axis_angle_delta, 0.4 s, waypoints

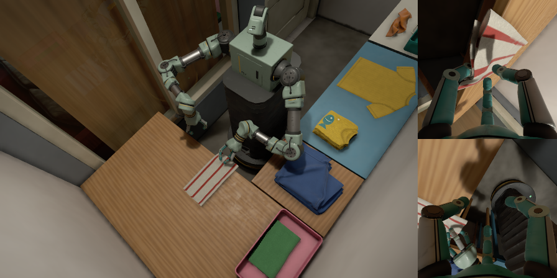R 468 -114 908, 0 1 -100, -100 -8 0, 74, tips 0 -45 147, 39 22 147, -39 23 147. L 496 119 809, 81 -7 -59, 36 84 40, 23, tips 0 19 147, 18 -10 147, -17 -10 147. Base. Camera 819 613 2204, -23 -42 -88, -68 72 -16

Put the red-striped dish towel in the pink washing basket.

right position: 0.0 0.0 0.0; rotation: 0.02 -1.00 0.08 0.2; gripper: 7.3; thumb: 0.0 0.0 0.0; index: 0.0 0.0 0.0; middle: 0.0 0.0 0.0
left position: -0.4 0.1 -0.6; rotation: -0.05 0.05 -1.00 0.5; gripper: 0.6; thumb: 0.0 -1.0 0.0; index: -0.8 0.5 0.0; middle: 0.8 0.5 0.0
base: 0.0 0.0 0.0
